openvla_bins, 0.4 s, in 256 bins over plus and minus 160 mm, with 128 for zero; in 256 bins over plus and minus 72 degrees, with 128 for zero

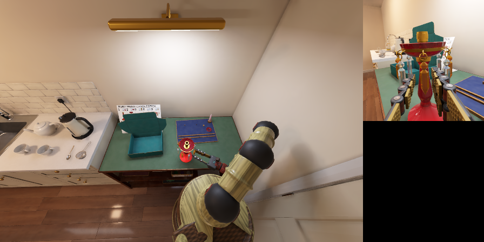R 114 261 968, -87 -39 31, 50 -67 55, 33. Base. Camera 1081, 0 -63 -78

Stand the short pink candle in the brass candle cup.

137 131 126 128 128 127 64 128 128 128
